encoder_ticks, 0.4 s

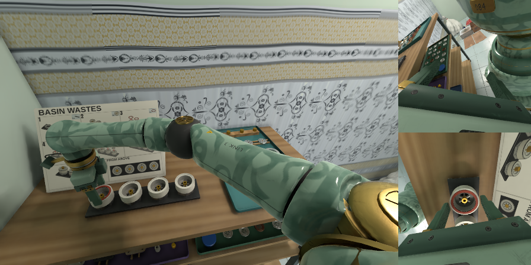R joints 96 5 -90 51 119 -105 11, 626 -55 70, 0 0 -100, 93 -38 1, 71. L joints 6 20 -21 119 -137 112 -156, 272 37 -18, -35 -82 -45, -53 57 -63, 110. Torso joints 249. Base. Head -43 33. Camera 170 -61 504, 61 -57 -54, -68 -73 0
3145,2108,1025,2633,3399,858,2176,71,2115,2273,1804,3397,486,3322,278,110,249,0,0,2048,1560,2423

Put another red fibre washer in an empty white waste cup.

3163,2132,1028,2673,3419,837,2201,71,2115,2273,1804,3398,486,3322,278,110,249,0,0,2048,1560,2423
